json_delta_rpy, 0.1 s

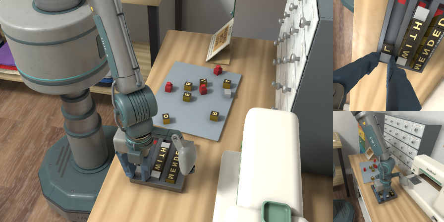R 360 -502 797, 0 0 -100, 99 -17 0, 23. Camera 489 -1059 1581, -8 71 -70, 100 9 -2

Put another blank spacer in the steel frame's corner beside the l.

{"arm": {"position": {"x": -0.5, "y": 0.4, "z": -1.3}, "grip": 0.00}}
